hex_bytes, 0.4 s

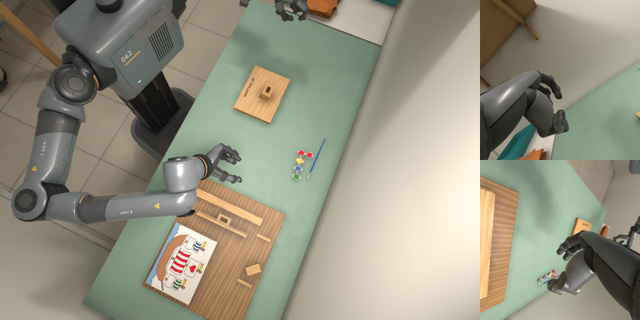R -3 752 172, 77 61 -19, -12 44 89, 56, tips 17 12 124, 27 85 124, 6 83 125, -13 40 66. L 204 724 689, 54 82 -22, -75 58 31, 11, tips 17 -27 107, 26 -66 109, 6 -44 75, -13 -40 67. Camera 1654, 1 97 26, 100 -1 0

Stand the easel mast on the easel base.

95680F885765AAFA6A7938017F48047FD7D78038007F2800800800811800800800800800800E15800800800800800800800800800800800800
